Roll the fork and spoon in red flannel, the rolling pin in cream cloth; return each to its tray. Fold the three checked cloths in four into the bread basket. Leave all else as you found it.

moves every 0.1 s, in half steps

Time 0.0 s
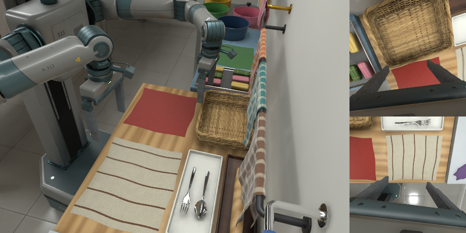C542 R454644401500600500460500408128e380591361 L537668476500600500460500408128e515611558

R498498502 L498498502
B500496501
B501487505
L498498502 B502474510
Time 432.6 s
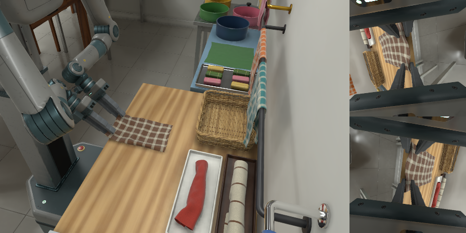C542 R442697442573567486565426482005e421620379 L449697468571567476435574517005e421645566

R492498503e473512492 L492496503
R490502503e475512492 L492502503
Re483508492
hold
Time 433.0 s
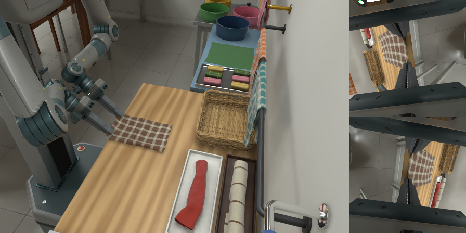C542 R442697443573567486565426483003e417622377 L448697468571567476436575517004e420645566

L498500500500500500497
R498500502500500500495
Re492502495
hold
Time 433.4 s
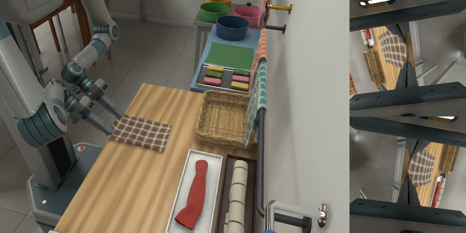C542 R441697443573567486565426483002e417622377 L448697468571566476436575517002e420645566

Re487504493
L498502502
hold
L498500502
hold
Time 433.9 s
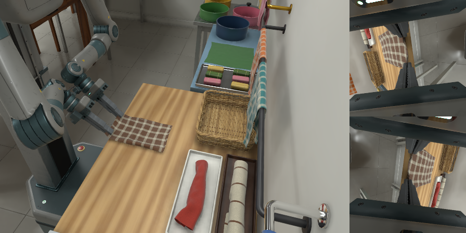C542 R441697443573567486565426483002e415623376 L448697468571566476436575517002e420645566

hold
R504482498e493496485 L504482498500500504500
R512464497502500502500e483492470 L512464497
R523444494502500504500e472488457 L523442494501500506500
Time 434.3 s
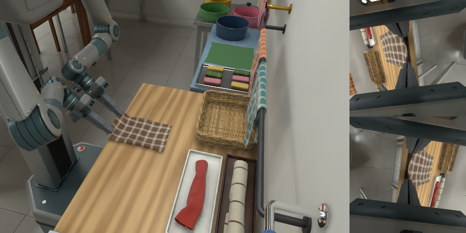C542 R442695442572567486565426483002e414622375 L449695468570567476435574517002e421645566

R529430495501500506500e466488455 L531430493
R535422491e472484457 L537422491502500504500
R541418492502498502500 L539420493502500504500
R547414492502498502500 L547414494e548488480
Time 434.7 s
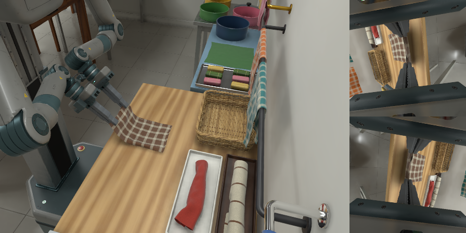C542 R449681441570570487568429482002e409620368 L456680466567570477432571518002e427643565

R553412495 L551412495500500504500e554486479
R556410497500500502500 L559410495
R560412497500502502500 L560412497500498502500
R564416500 L564416500502498502500
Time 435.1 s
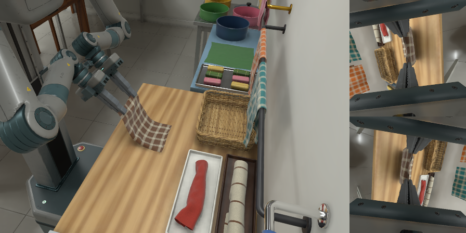C542 R459666440569572488569430482002e416613365 L466665466566571477431570518002e436641562

R566420502e558452497 L566420502
R573422511500500500500 L574422509500500500500
R579422519 L579422519
R585422532e584442528 L586424530
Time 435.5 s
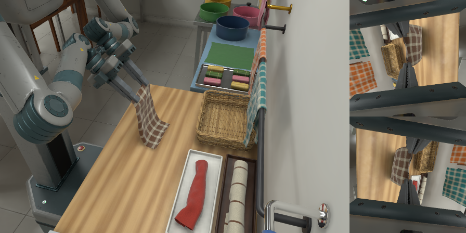C542 R472652442568572488570431482002e427605366 L479652467566572477430569518002e446637560

R591426538e585442534 L591426538
R594432545e579446539 L595432543
R595444543e565456540 L595442543
R593458539e553462535 L593458539
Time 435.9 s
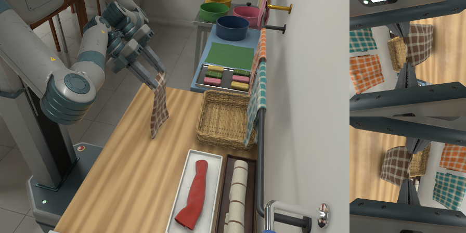C542 R489642449568572487570431482002e441596372 L496641474566572477430569518002e457629565

R591472532 L591472534500500498500
R590484528500500498500 L592484528
R590492526500500496500 L590492524498500496500
R588496524499500492500 L590496524499500494500
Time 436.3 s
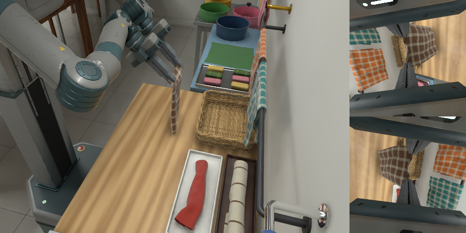C542 R505639454569571487569430482002e447592378 L512639479567571477431570518002e463622573

R588498522499498490500 L588498522497500492500
R589498516497498490500e516500528 L589498518497500490500
R587498512499498490500 L587498514497500488500
R584500504497500490500 L584500504497500488500
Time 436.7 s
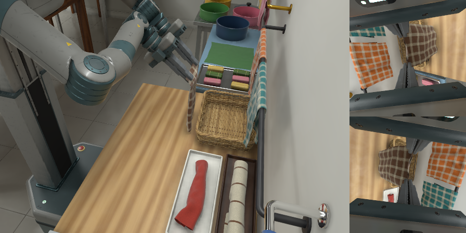C542 R521639457573567486565426483002e451591384 L528639482570567476435574517002e465618578

R581502495497500488500 L581500495497500488500
R579506487497500488500 L579506487497500490500
R578512481499500488500 L578512481497500490500e520490484
R576522479499498490500 L576522479497500490500e518494478
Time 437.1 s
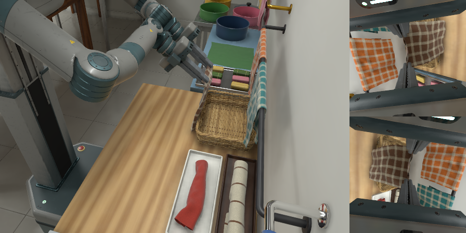C542 R535641455577562485560422484002e453591386 L542641480574562475440578516002e468616577

R574530477499498490500 L576528477497500490500e512498475
R574536477497500490500 L576534479497500490500
R572540478497500490500 L574538479497500490500
R570542478497500490500e505512529 L570542480497500490500
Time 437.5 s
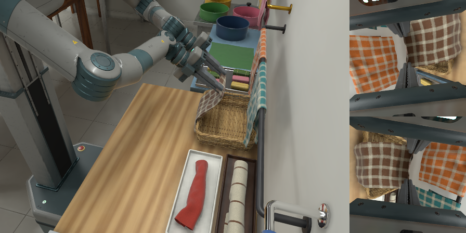C542 R547647452580558484556419485002e453592389 L554646477578558475444581514002e470616573

R570542480499500490500e507510531 L568542478497502490500
R570540480499498490500 L568540478499502490500
R568540480499500492500 L568540480499500492500
R568540480499500492500 L568540478499500492500
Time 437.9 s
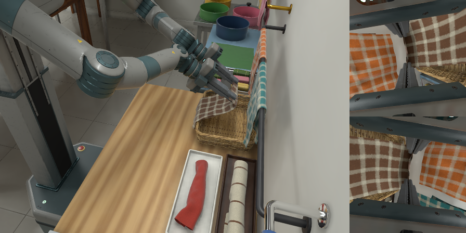C542 R562655448583553484552415486002e454594395 L569655474581553474449585513002e471617566

R568542480499500492500 L568540478499500492500
R566542482499498492500 L566540480499500492500
R560538481499500494500 L560538481499500494500
R547530486499500494500 L547532486498500496500
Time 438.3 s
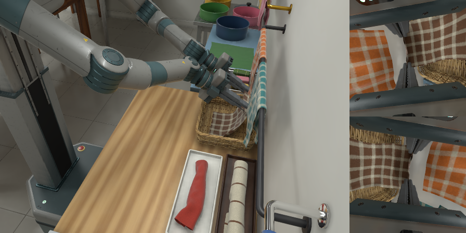C542 R574662445585550483548413487002e455597404 L580662470583549473452587513002e473617557

R535522489 L535522489498500496500
R517514493 L519512492
R506504497
hold
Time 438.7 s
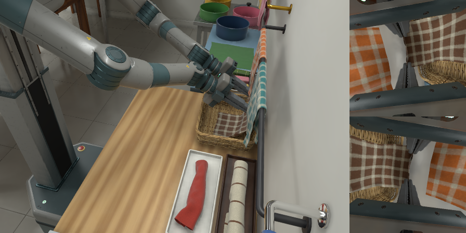C542 R577665444586548483547413487002e456598409 L584665469583548473454588512002e473617552

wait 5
L496496500
R496496498
L496496500
hold
hold
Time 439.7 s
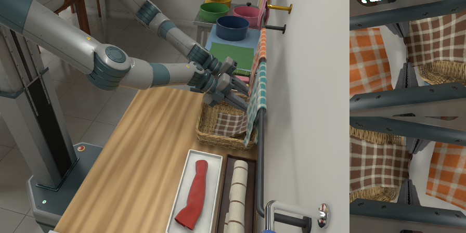C542 R577665444586548483547413487002e456598409 L584664469583548473453588512002e473617552

hold
R492512495500500502500 L492510495502500504500
R489526493501500506500 L489526493501500506500
R481536492503500510500 L481536490503500510500
R474536494503500512500e500502502 L474538494503500512500
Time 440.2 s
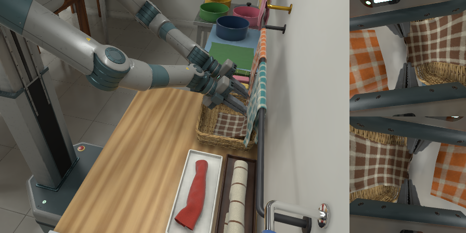C542 R577668443585550483549414487002e455599409 L583667469582550473451586513002e473618551

R462534501503500514500e497502492 L462534501505500514500
R451530506503500514500e495504486 L451532508505500514500
R443530509505500514500e492506479 L445530511505500514500
R441530511505500514500 L443530511503500514500
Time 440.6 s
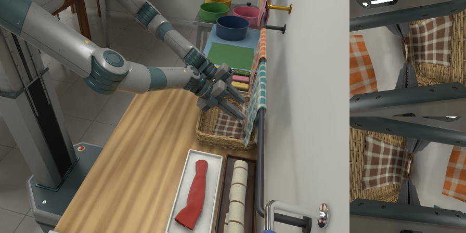C542 R569675444580558484556419485002e454600406 L576674469577558475443581515002e472619552

R443536511505500516500 L443534509503500514500
R445542509505500516500 L445542509505500516500
R449546509505500516500 L449546509505500516500
R453546508505500514500 L455544508505500514500
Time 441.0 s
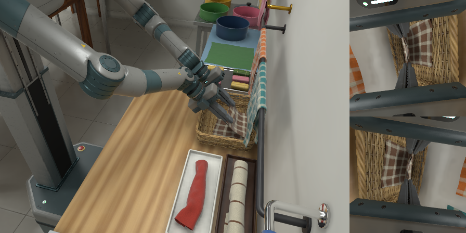C542 R560682445574566486564425483002e452602403 L567681471572566476436575516002e470621555

R457542508505500514500 L457544508505500514500
R459540508503500514500 L459540508505500514500
R463536507503500514500 L463536509503500514500
R469528507503500512500 L469528507503500512500
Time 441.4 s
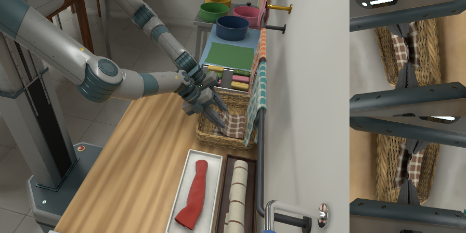C542 R553689447568572488570431482002e450604403 L560689472566572478430569518002e468622556

R482516504 L482516504
R490506501 L490506501
hold
hold
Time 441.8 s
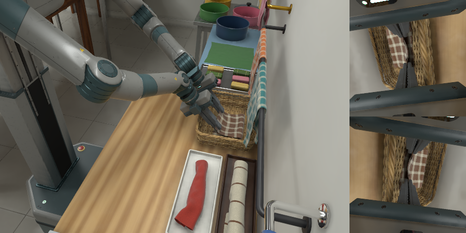C542 R551692447566575488572433481002e450605403 L558691473563574478428567519002e468622556

hold
R500496498500500498510 L502496498500500498510
R504494498500500498513 L504494498500500498513
R506492499 L506492497
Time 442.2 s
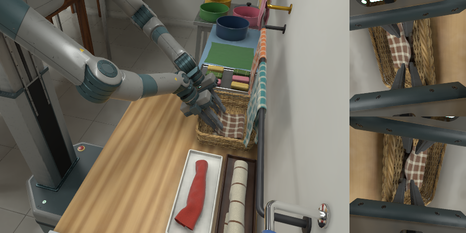C542 R552691447566574488572433481015e450605403 L558691473564574478428567519015e468622556

R504490498500500500504 L504490498500500500504
R502488498 L502488498
R498488498 L500488500
R492484499 L492484501
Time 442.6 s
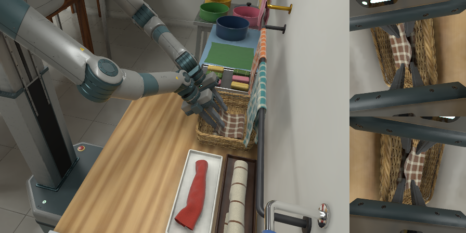C542 R552690447566574488572433481019e451604403 L559690472564574478428567519019e469622556

R484480503500500500503 L484480505500500500503
R476472504 L475472508
R469466505 L471466509
R465458505e501482468 L469456511
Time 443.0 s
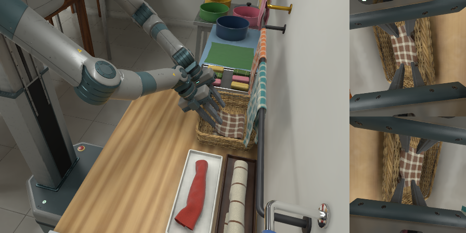C542 R548685448566574488572433481022e450603399 L555685474564574478428567519022e468622559

R468454503 L469454511e505490531
R478464504 L477464506
R488480501
hold
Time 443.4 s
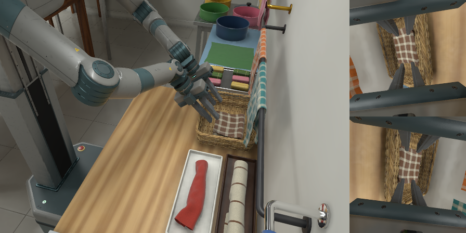C542 R545680448566574488572433481022e450600394 L552680475564574478428567519022e468620564

hold
hold
hold
R490476501500500500503 L492474503500500500503
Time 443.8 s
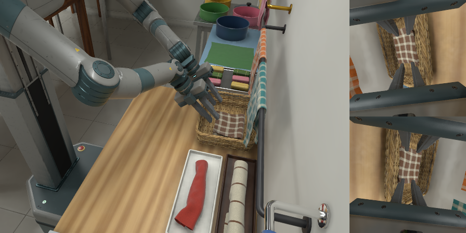C542 R545680448566574488572433481023e450600394 L552680475563574478428567519023e468620564

R486452503 L487452509500500498500
R484430505498500496500 L487430515498500496500
R486422505497502492500 L488424521499498492500
R488416505493502487500 L494416526499498488500
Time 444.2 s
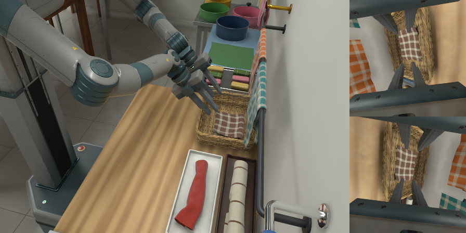C542 R543669449568572487570431481025e451597390 L550669477566572478430569518025e469618568

R489414507493504485503 L497412532499496484503
R493410507492504481500e512476495 L501410534498496480500
R495408508492504481500 L503408538498496478500
R497406506490504479500 L505408539498496478500
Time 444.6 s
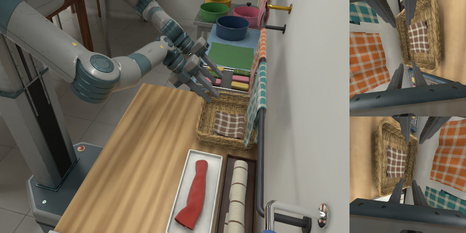C542 R542654450575564482562423484028e452593389 L550653484574564479438577516028e468616576

R497406506492504479500 L507406537498498478500
R500408504494502481500 L507408535498498480500
R502410502495502484503e514468497 L511408531496500482503
R508408499495500484500 L515406530495500484500
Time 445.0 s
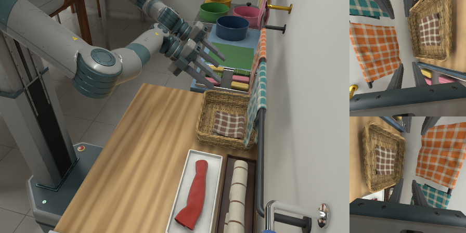C542 R542638451581555479553416486031e454589388 L552638490581554478447584514031e468613583

R514404499495500486500 L523402530495500486500
R520402498495500486500 L529402531497500486500
R527400494495500486500 L534402527497500486500
R533406493495500486500e518458500 L540406524497500486500
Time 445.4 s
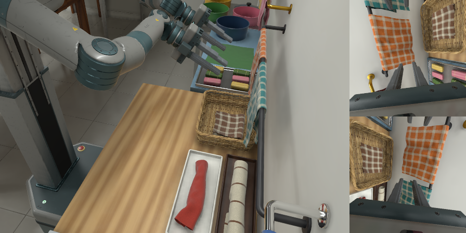C542 R546621451585547478546412488031e457582387 L558621495585547477455588512031e471607588

R537410491497500486500e518456500 L542412520495500486500
R539424489497500486500e516462501 L545422514495500486500
R543436488497500486500e514470505 L548436506495498486500
R554452485495500486500e511476507 L557452493497500486500
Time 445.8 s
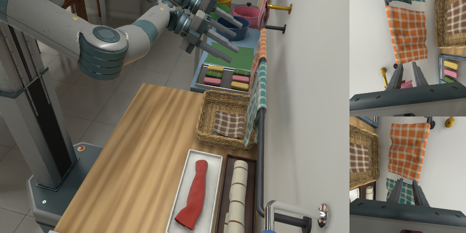C542 R554609449589539477538408490031e460575387 L566609497589539476462592510031e474602590

R566466480495500486500 L568466484497500486500
R574478477497500486500 L576476479497500486500
R572484478497500488500 L574482479497500488500
R550490484 L550488484
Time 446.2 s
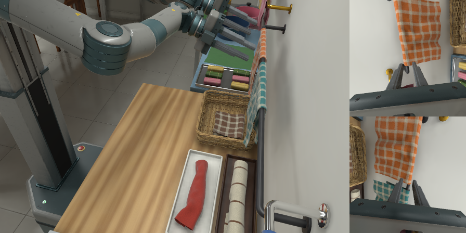C542 R567605446592532476531405492031e461573389 L579605494592532476469595508031e477601584

L523492492498500496500
hold
R496494500500500498500
R496496498
